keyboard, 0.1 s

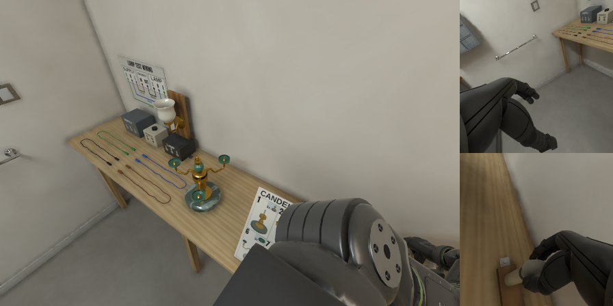R 578 693 267, 0 100 -1, -11 1 99, 26, tips 13 19 104, 20 57 105, 5 58 105, -8 34 55, -18 33 50. L -462 496 -110, 16 96 22, 80 0 -60, 65, tips 13 -1 104, 20 -78 106, 5 -78 105, -8 -34 55, -18 -33 50. Base. Head -53 41. Camera 1595, 0 66 75, 100 0 0

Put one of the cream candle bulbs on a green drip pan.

R> x16 L> x1
